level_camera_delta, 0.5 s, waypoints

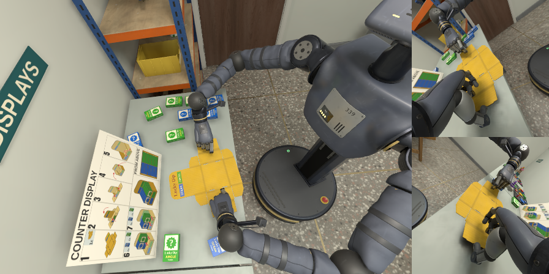R -71 808 413, 1 100 -6, 19 -6 -98, 33, tips 16 14 108, 16 79 109, 6 43 75, -10 40 66, -21 39 60. L -9 810 141, -1 100 6, 22 6 -97, 32, tips 16 -14 108, 16 -79 109, 6 -43 75, -10 -40 66, -21 -39 59. Base. Camera 829, -9 87 49, 99 11 0

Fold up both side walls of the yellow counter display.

R531493508499510499496t499504499i500501500m500500500r500500500l500500500 L496492519500513500485t499496499i500500500m500500500r500500500l500500500 B500500500
